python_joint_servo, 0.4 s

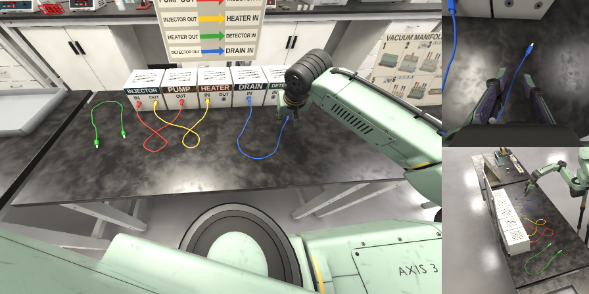R joints 78 103 -72 124 85 -84 36, 704 -117 880, 47 -12 -87, 17 -96 22, 29. Torso joints 530. Base. Head 14 53. Camera 228 18 1252, 59 14 -79, 24 -97 0
arm.servo_j([1.367, 1.790, -1.260, 2.167, 1.477, -1.459, 0.631])
arm.gripper.move(0.029)
torso.move(0.530)
base.move(0.000, 0.000, 0.000)
head.move(0.240, 0.919)

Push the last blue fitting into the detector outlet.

arm.servo_j([1.304, 1.767, -1.308, 2.016, 1.432, -1.449, 0.889])
head.move(0.240, 0.917)
